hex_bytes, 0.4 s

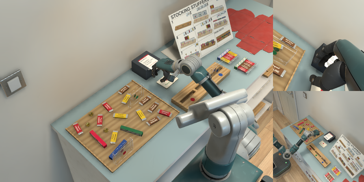R 88 1022 1055, -21 96 19, -71 -28 64, 26, tips 15 26 125, 23 68 126, 6 67 126, -10 40 66, -21 39 59. Base. Camera 1149, -1 73 69, 100 2 0

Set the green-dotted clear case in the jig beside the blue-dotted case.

C329F18E1ADA80C7AFB94800800800800800800800800800800800800800800800800800800
